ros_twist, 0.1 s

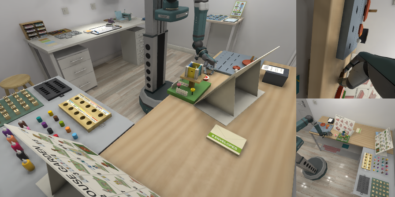R 586 -301 812, 27 -76 -59, 94 34 -1, 10, tips 15 29 124, 15 63 126, 7 44 74. Base. Camera 877 -1315 1357, -50 60 -62, 78 63 -2

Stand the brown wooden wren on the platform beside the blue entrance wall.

twist: {linear: {x: 0.000, y: 0.000, z: 0.000}, angular: {x: 0.00, y: 0.00, z: 0.00}}
gripper: {position: 0.000}
thumb: {thumb_x: 0.000, thumb_y: 0.000, thumb_z: 0.000}
index: {index_x: 0.000, index_y: 0.000, index_z: 0.000}
middle: {middle_x: 0.000, middle_y: 0.000, middle_z: 0.000}
cmd_vel: {linear: {x: 0.000, y: 0.000}, angular: {z: 0.00}}
